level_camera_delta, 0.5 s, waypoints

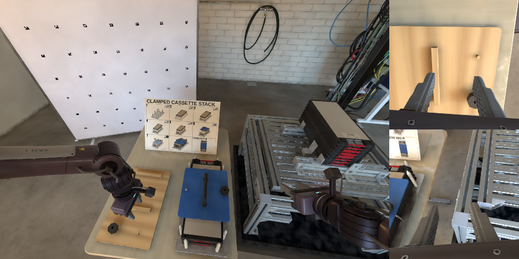R 316 505 279, -10 65 76, 99 0 13, 41. L -220 630 262, 1 100 0, -21 0 -98, 50. Base. Camera 723, 0 67 74, 100 0 0

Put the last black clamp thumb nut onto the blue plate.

R500500500 L394553478499447500500 B500500500
